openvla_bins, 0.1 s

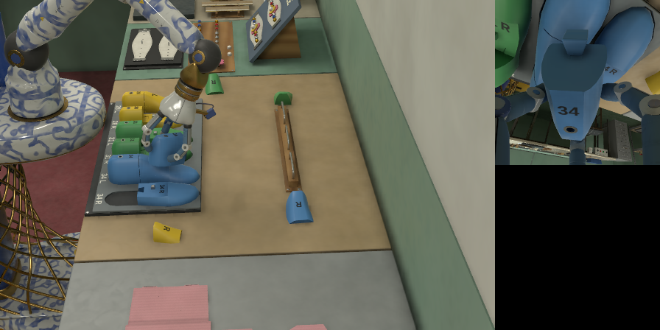R -208 -39 1772, -45 81 37, 4 44 -90, 51, tips 0 -38 146, 32 17 146, -23 13 145. Base. Camera 1078, -2 -83 -56

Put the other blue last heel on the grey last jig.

109 136 121 129 149 143 65 128 128 128 128 128 128 127 127 128 128 128 128
